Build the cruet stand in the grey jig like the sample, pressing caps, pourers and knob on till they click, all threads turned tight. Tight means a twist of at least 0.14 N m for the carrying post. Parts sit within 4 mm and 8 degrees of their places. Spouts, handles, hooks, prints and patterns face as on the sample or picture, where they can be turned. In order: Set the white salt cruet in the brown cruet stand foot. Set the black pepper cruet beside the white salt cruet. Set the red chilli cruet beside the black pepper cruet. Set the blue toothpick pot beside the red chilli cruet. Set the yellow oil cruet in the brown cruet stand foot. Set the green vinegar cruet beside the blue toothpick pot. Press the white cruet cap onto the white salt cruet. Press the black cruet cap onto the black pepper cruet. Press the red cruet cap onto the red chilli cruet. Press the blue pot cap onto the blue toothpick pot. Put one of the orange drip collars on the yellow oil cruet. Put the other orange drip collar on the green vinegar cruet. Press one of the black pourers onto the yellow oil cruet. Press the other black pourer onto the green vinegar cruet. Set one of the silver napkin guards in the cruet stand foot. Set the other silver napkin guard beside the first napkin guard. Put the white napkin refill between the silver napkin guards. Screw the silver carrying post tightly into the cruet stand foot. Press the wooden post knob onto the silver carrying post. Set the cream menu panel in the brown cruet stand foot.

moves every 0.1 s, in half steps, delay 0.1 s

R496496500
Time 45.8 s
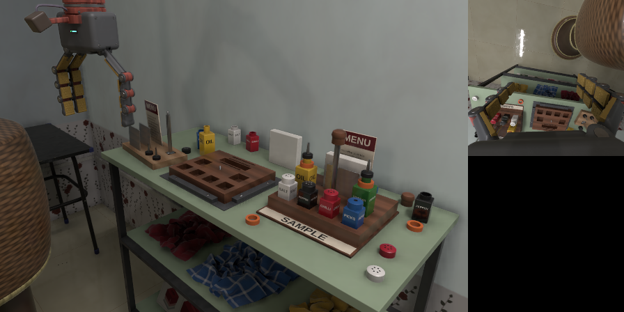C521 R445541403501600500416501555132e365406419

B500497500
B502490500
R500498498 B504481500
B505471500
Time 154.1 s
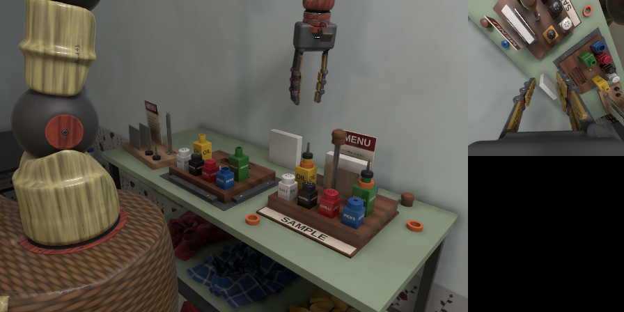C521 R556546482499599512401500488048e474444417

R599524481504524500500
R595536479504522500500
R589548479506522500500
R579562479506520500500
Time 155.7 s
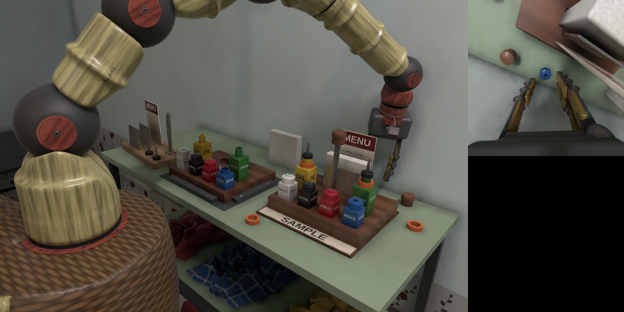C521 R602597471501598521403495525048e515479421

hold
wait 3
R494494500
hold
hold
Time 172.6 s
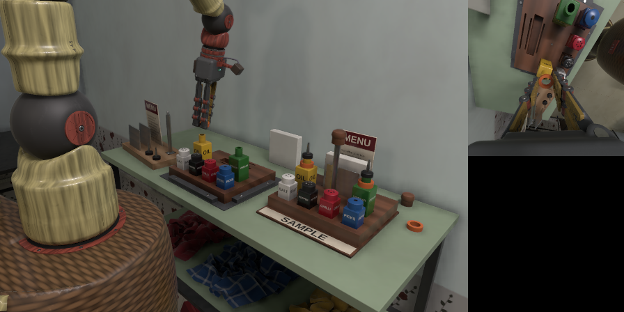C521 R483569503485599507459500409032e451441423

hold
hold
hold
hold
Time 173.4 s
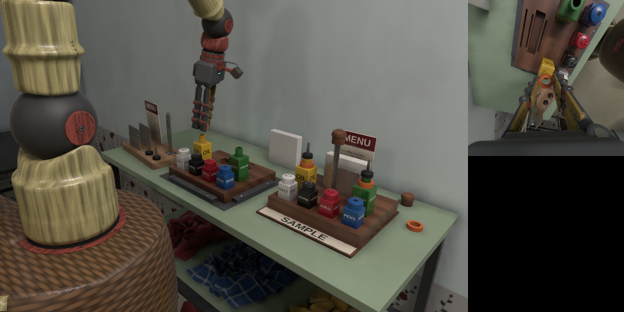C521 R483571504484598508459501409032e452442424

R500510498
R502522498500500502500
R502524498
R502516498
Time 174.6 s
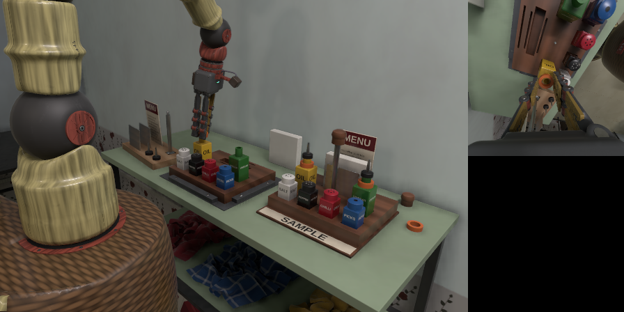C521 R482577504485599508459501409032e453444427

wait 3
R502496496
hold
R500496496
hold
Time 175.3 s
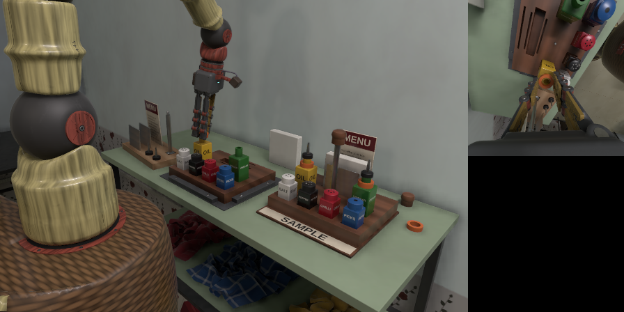C521 R482577504485599508459501409032e453444427

hold
R498502498494500490500
R498506498489500480500
R496512500491500478500
R498514500495500484500
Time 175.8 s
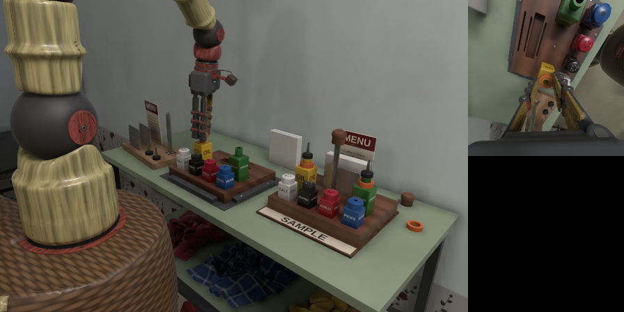C521 R482579504496600502459500409032e450444428

R500514498
R500510496500500498500
hold
hold
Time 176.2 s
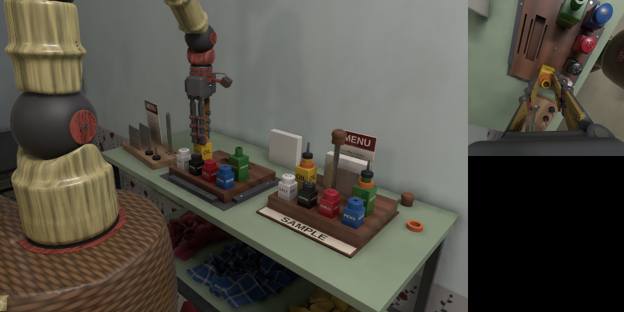C521 R481582504499600501459501409032e450445430

R500496498
hold
R502498498500500500513
hold
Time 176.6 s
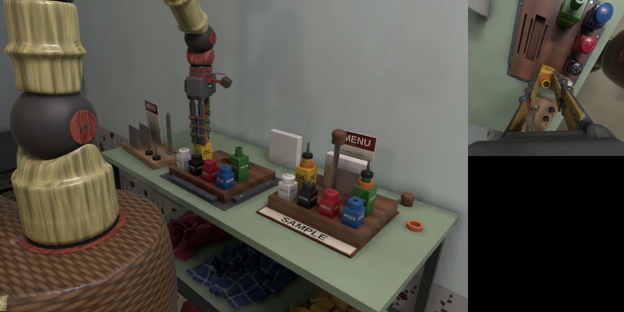C521 R481582504500600501459501409032e450445430

hold
hold
hold
hold
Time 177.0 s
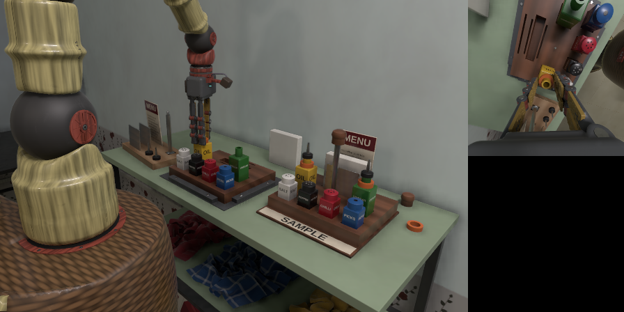C521 R481582504500600501459501409042e450445430

hold
hold
R500482496
R504464496
R528452497
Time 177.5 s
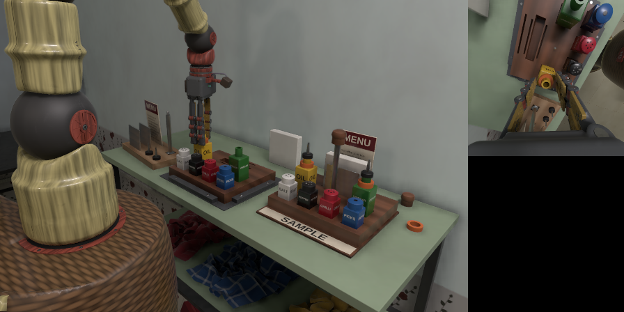C521 R481581504500600501459501409045e449445430

R556450496
R582452495
R598454489500500500505
R603458484
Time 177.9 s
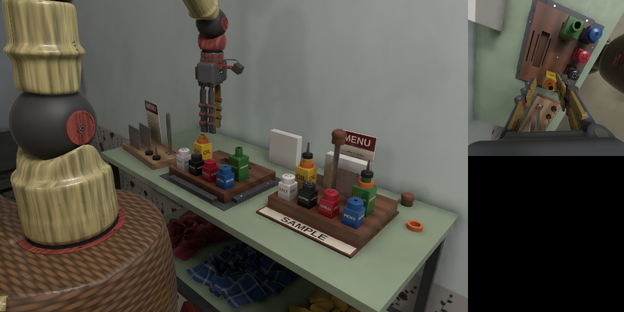C521 R492571504499600501459501409045e452443426

R601462477
R601462473
R601464471
R601468467
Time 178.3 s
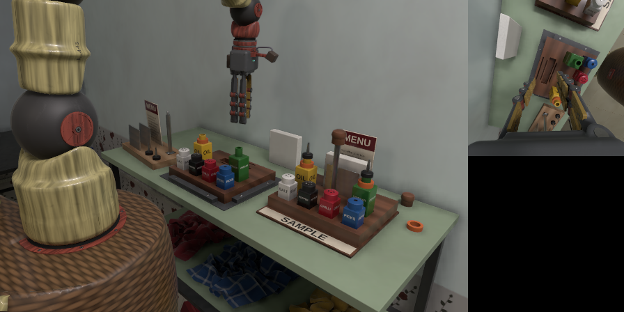C521 R514563500499600501459501409050e459443425

R601470463
R600474457
R598476455
R596478451
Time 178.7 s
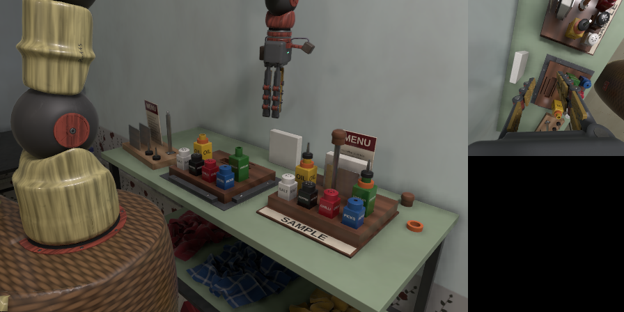C521 R536557492499600501459501409050e468445424

R596480447
R594482445
R590486441
R588492437
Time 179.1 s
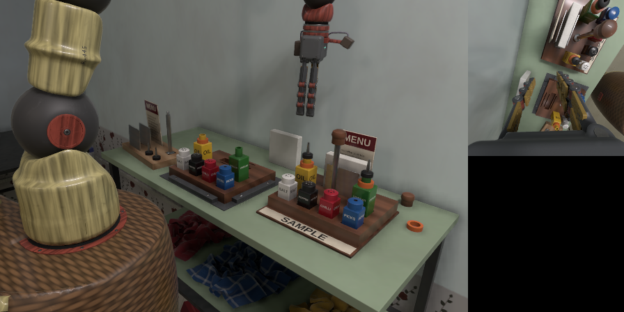C521 R557553481499600501459501409050e478447422

R586496433
R582500431
R579504429
R575510427
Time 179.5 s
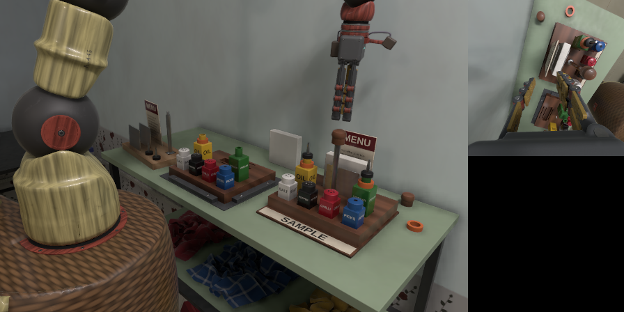C521 R576553467499600501459501409050e488452419

R573518424498500498500
R569528422
R563536422
R557544424
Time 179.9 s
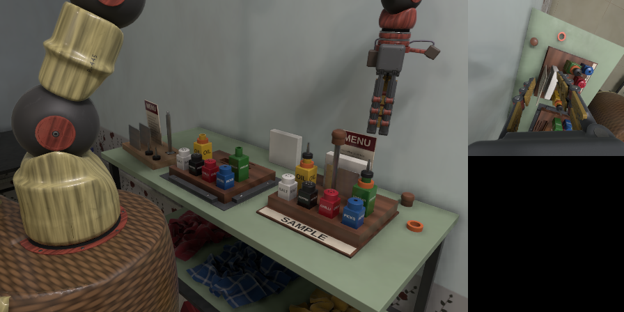C521 R593557451499600501460500409050e499458414

R551554426
R542568431
R534578439
R526588451
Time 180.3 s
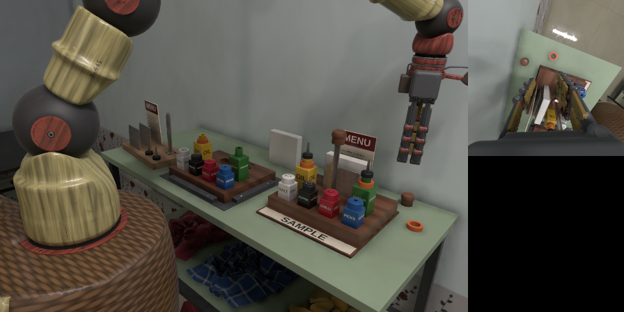C521 R606572433499600501459500409050e511468408

R517594461
R509588476
R502574488
R496552496
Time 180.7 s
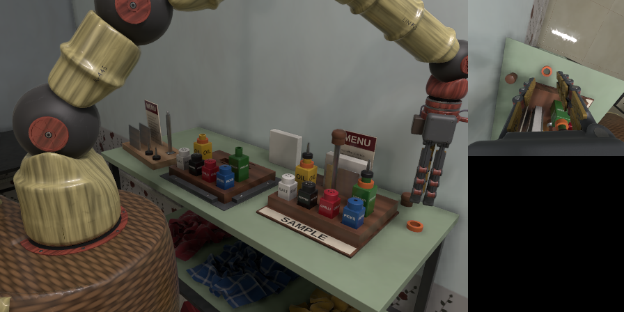C521 R610589426499600500459500409050e517475406

R496530498
R496512500
R498502500
R498498500
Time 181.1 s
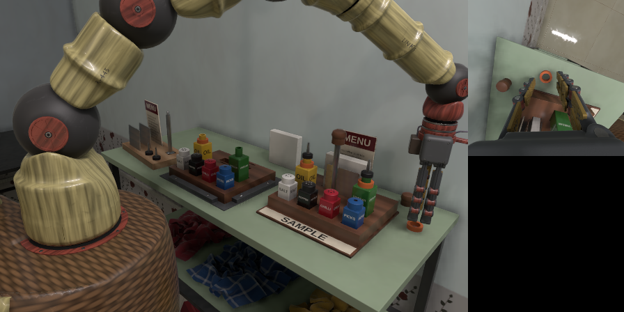C521 R610598425500600500459500409050e519479406

hold
hold
R496496500
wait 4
R496494500
R494494502
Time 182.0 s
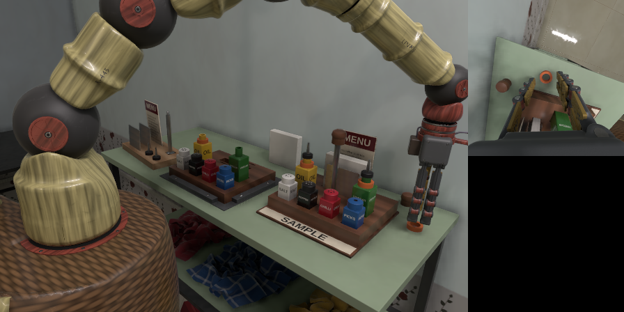C521 R610598425500600500459500409050e519479406

hold
hold
hold
R496510498
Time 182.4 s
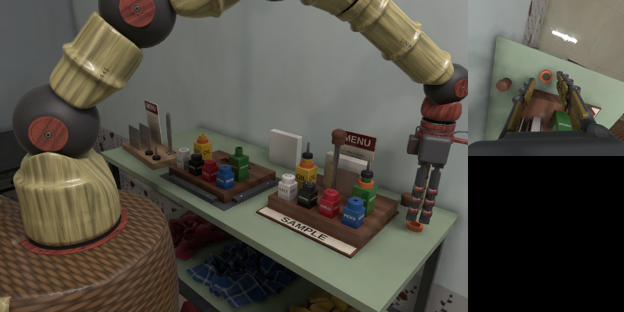C521 R610598426500600500459500409050e519478406

R496522500
R496530500
R498526500500500498479
R496522498
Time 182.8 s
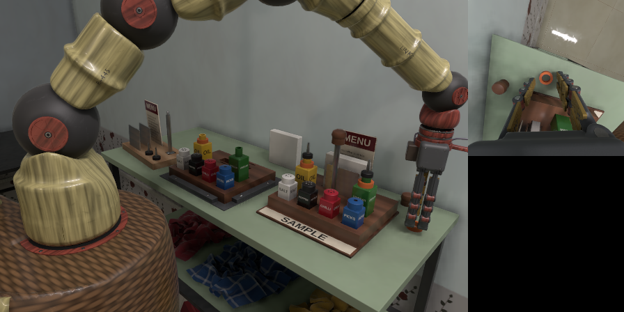C521 R609603426500600500459500409050e520481407

R496512500
R496504500
hold
hold
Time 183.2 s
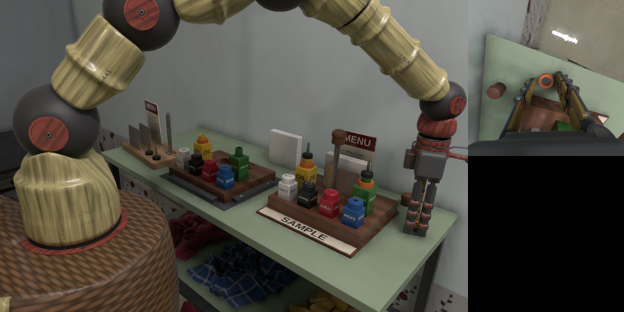C521 R609607426501600500459500409045e521482407

hold
hold
R498476500500502502500
R496452500502502502496
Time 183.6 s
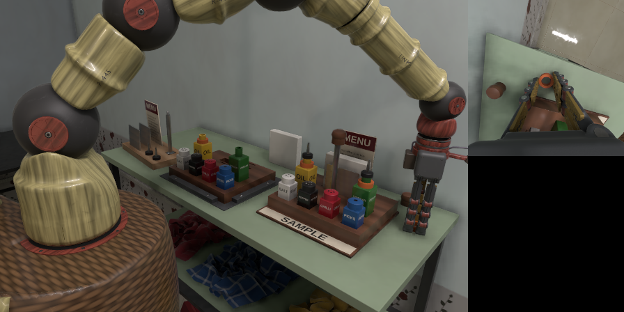C521 R609607426501600500459500409032e521482407

R496424502502504500500
R490408502502504502500
R486394506502504502500
R480392507502504504500
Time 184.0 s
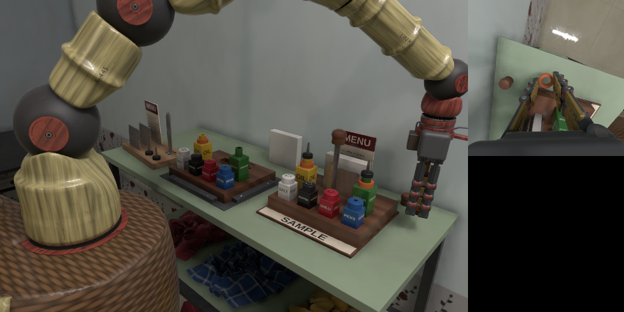C521 R609593426500600501457501410032e517475406

R472390513502506504500
R463392517502506504500
R453398522502504504500
R443406526502504504500
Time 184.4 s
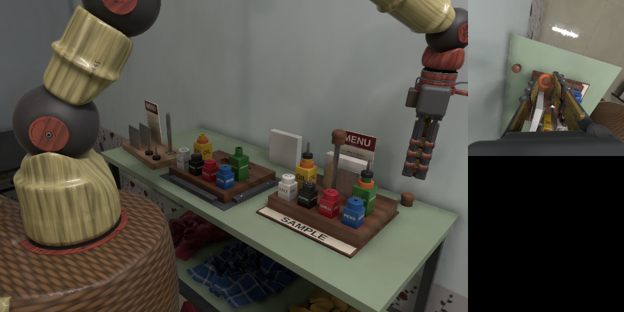C521 R603571429498600503453502411032e508464405

R433416532502506504500
R421428537502506506500
R412442543502504506500
R406456545502504504500
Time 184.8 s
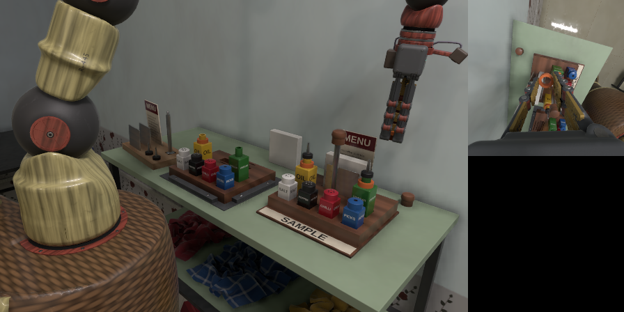C521 R587552437495600505450502414032e492450406

R402470547502506504500
R398482549502506504500
R396496548502504506500
R398504549504504506500
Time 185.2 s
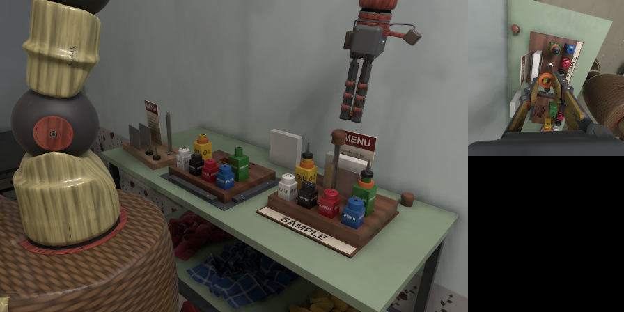C521 R567546447494600506446502416032e477443407

R400512549504506506500
R398520547502506504500
R400526547502506504500
R400530547502504504500
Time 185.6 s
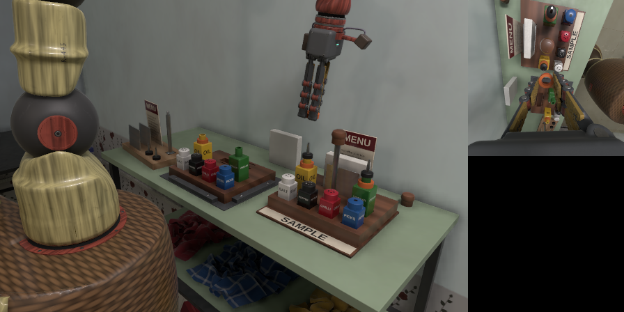C521 R549549456492599508443502418032e468440407

R404536547504504504500
R406540545504506504500
R408544543502506506500
R411546541502504506500
